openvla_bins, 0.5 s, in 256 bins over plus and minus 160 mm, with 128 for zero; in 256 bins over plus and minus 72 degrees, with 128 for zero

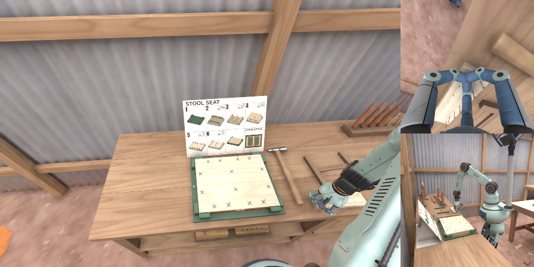R 515 303 751, 0 67 74, -6 -74 67, 0, tips 0 -6 132, 6 2 132, -6 3 132. Base. Head -5 48. Camera 1564, 0 -67 -74

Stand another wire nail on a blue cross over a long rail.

127 97 95 128 128 128 30 128 128 128 128 128 128 128 128 128 128 128 128 128 128
